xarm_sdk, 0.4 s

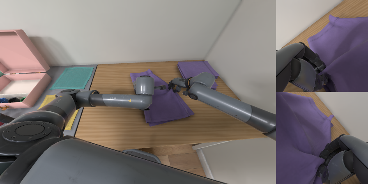R 574 -122 17, 7 3 -100, 73 68 7, 4, tips 19 45 116, 25 63 122, 6 69 123, -15 73 121. L 473 84 51, 1 0 -100, -89 -46 -1, 2, tips 16 -40 122, 24 -58 125, 6 -59 125, -13 -52 121. Base. Head 14 52. Camera 123 18 519, 60 15 -79, 24 -97 0
right.set_servo_cartesian([574.4, -121.6, 17.2, 176.1, 1.4, 133.1])
right.set_gripper_position(35)
right.move_thumb(18.6, 45.3, 116.4)
right.move_index(25.0, 62.6, 122.2)
right.move_middle(5.6, 68.8, 122.6)
right.move_ring(-14.9, 73.0, 121.0)
left.set_servo_cartesian([473.5, 84.2, 50.9, -179.4, -0.1, -62.7])
left.set_gripper_position(19)
left.move_thumb(15.9, -39.8, 121.8)
left.move_index(24.5, -58.0, 124.6)
left.move_middle(5.6, -58.9, 125.1)
left.move_ring(-13.0, -51.6, 121.0)
base.move(0.0, 0.0, 0.0)
head.move(14.0, 52.1)

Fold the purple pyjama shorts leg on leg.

right.set_servo_cartesian([576.8, -119.8, 16.6, 175.0, 1.5, 133.1])
right.set_gripper_position(150)
right.move_thumb(17.6, 29.5, 122.9)
right.move_index(24.9, 66.8, 124.5)
right.move_middle(5.6, 68.1, 124.4)
right.move_ring(-14.4, 68.4, 121.1)
left.set_servo_cartesian([473.3, 84.2, 51.2, -179.5, -0.1, -62.7])
left.set_gripper_position(0)
left.move_thumb(22.0, -72.5, 104.1)
left.move_index(22.5, -35.5, 114.2)
left.move_middle(5.6, -46.0, 118.8)
left.move_ring(-13.1, -51.6, 120.4)
head.move(14.1, 52.1)
